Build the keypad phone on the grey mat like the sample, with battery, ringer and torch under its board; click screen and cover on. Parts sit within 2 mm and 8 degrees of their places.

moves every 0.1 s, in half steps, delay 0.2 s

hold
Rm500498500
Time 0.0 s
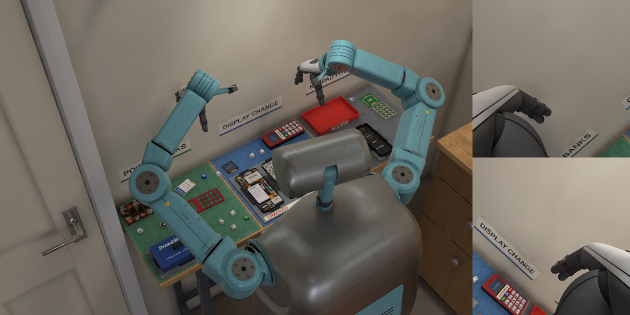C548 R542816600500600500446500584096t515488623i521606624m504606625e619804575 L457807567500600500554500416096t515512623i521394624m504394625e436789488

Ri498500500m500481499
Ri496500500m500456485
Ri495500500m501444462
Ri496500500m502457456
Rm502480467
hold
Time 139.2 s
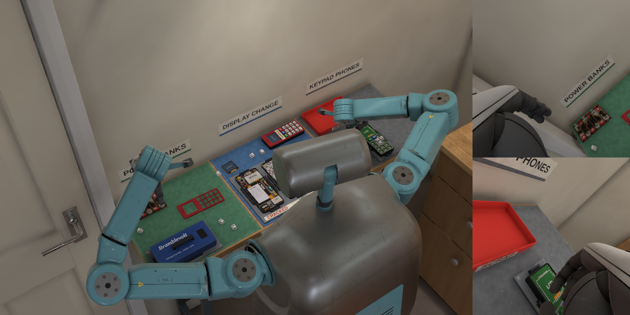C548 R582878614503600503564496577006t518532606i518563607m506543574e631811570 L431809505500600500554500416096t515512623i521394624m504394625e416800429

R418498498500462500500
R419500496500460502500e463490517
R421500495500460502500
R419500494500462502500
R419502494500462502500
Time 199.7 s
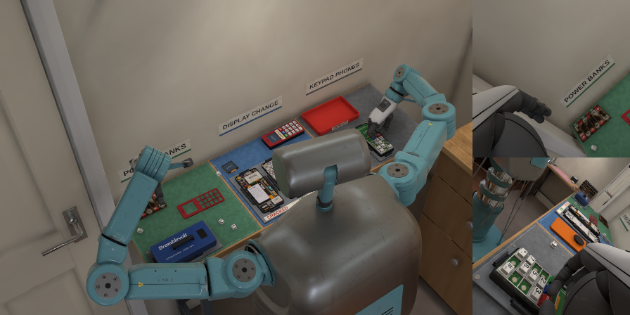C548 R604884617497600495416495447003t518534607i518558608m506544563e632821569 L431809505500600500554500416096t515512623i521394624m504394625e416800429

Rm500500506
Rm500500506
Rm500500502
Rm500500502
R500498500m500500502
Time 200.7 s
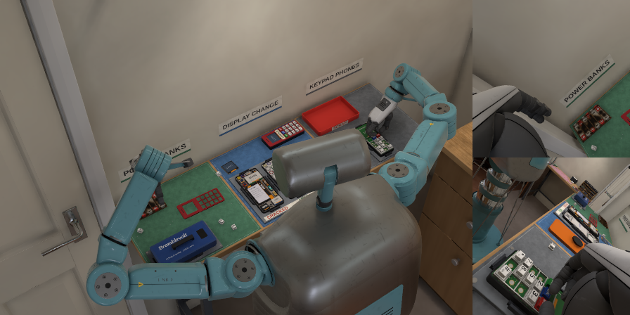C548 R603883616497600495416495447005t518532607i518561608m507543573e633821568 L431809505500600500554500416096t515512623i521394624m504394625e416800429

R440488458500496500500
R428494449500496500500
R423502446500496502500
R429510447500496502500e508494492
R441514456
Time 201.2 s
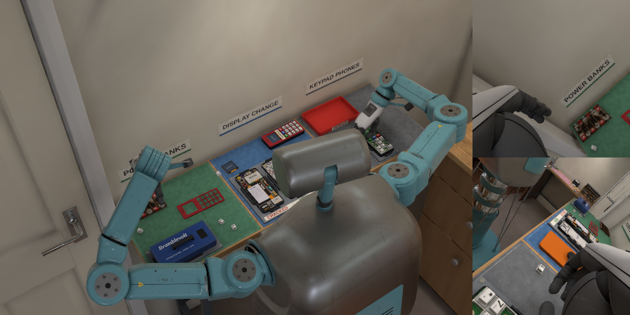C548 R588880606497600495417495444005t518532607i518562608m507543574e639819564 L431809505500600500554500416096t515512623i521394624m504394625e416800429

R454516468500498502500
R472518479
R488512491
R497508497
hold
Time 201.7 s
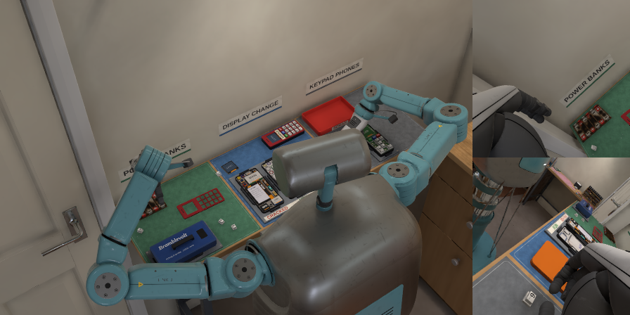C548 R576883596497600495418494442005t518533607i518562608m507543574e639819564 L431809505500600500554500416096t515512623i521394624m504394625e416800429

hold
hold
R501502496
R502506492502500500500
R503512488
R503514486504500501500
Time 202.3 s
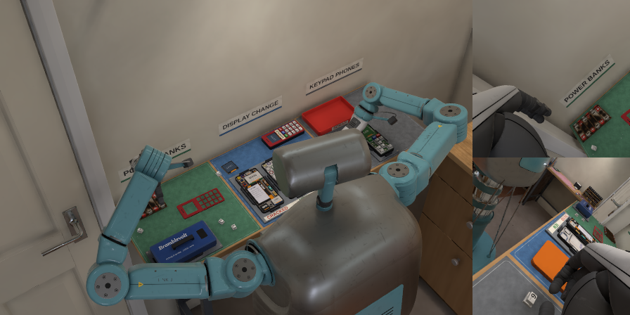C548 R576884596496600495418494442005t518533607i518562608m507543574e639819564 L431809505500600500554500416096t515512623i521394624m504394625e416800429

R503518488
R504518493
R501514496
R500508500
hold
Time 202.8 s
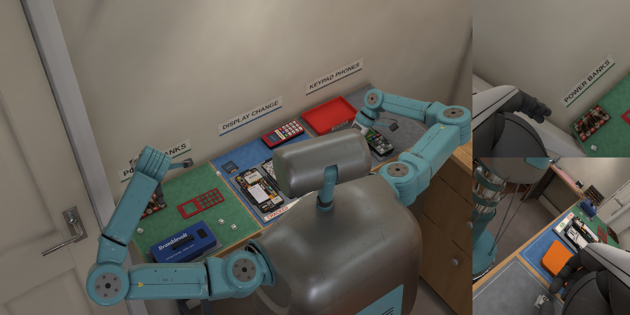C548 R577888593496600497418495442005t518533607i518562608m507543574e641820562 L431809505500600500554500416096t515512623i521394624m504394625e416800429

R500502500
hold
Rt500505500i501494500
hold
Ri501494500
Rt500498499i500498498
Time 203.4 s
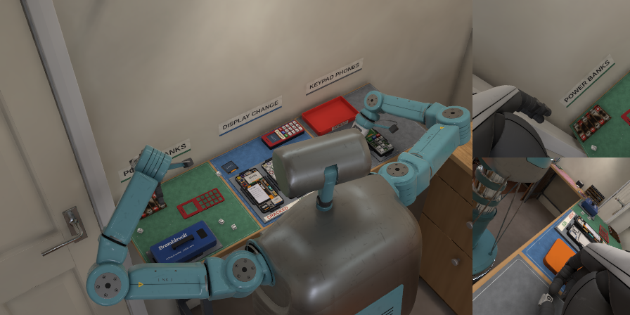C548 R577890593496600497418495442004t518533607i518561609m507543574e641820562 L431809505500600500554500416096t515512623i521394624m504394625e416800429

Rt500501498i500496497m500500499
Rt501503497i501495496m500500497
Rt501505497i501496498
Rt501506497i501495498m500500497
Rm500500497
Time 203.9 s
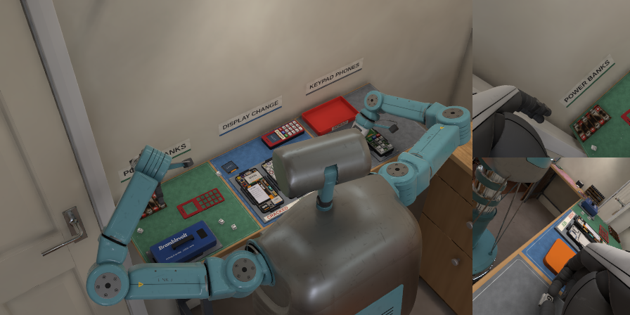C548 R577889593496600497418495442002t518534606i518557608m507543573e641820562 L431809505500600500554500416096t515512623i521394624m504394625e416800429

Rm500500497
Rm500500497
R500498500
R500494500m500500497
R505486505
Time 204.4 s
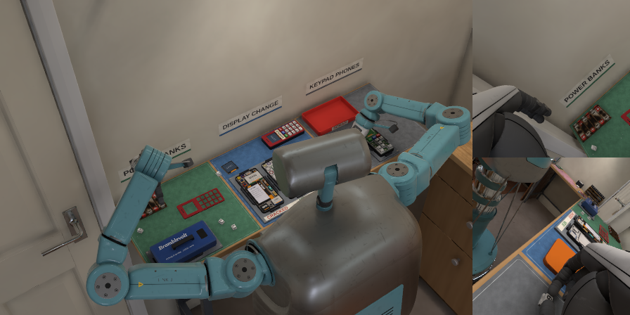C548 R577889593496600497418495442002t518534606i519557608m507544568e641820562 L431809505500600500554500416096t515512623i521394624m504394625e416800429

R516478510
R532472520498502500500m500501498
R548468531496504499500
R565466539497506497500
R577470546497506497500
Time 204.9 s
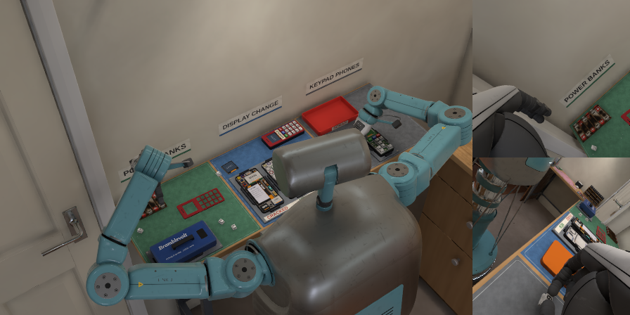C548 R580885595496600497418495443002t518534606i519557608m507544565e642819561 L431809505500600500554500416096t515512623i521394624m504394625e416800429

R581478549497506497500
R575488546497506497500
R565496539497504497500
R550504529497502497500
R530510520499502498500
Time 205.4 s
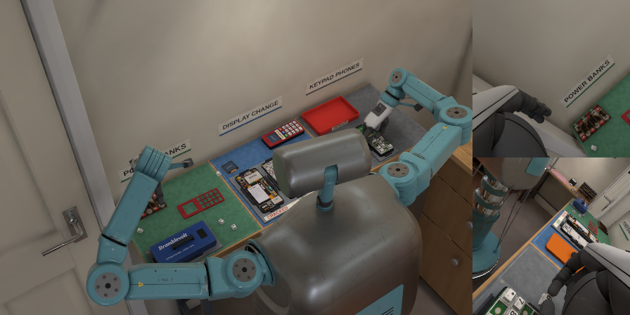C548 R599878607497600493415494448002t518534606i519557608m507545564e642818562 L431809505500600500554500416096t515512623i521394624m504394625e416800429

R514510510
R505508503e497496503
Re500494502
hold
hold
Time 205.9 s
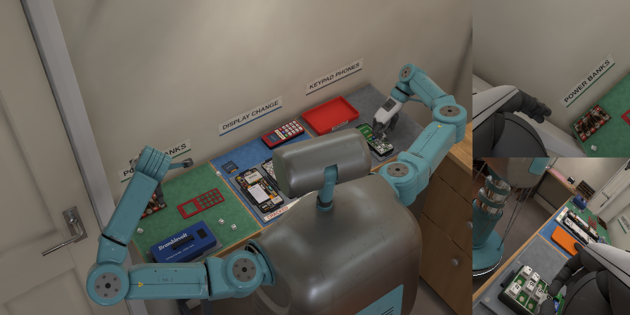C548 R607880612498600492414494449002t518534606i519557608m507545564e638819565 L431809505500600500554500416096t515512623i521394624m504394625e416800429

hold
R500502498500500502500
R502504499499500506500
R505508497496500509500
R505512495495500511500
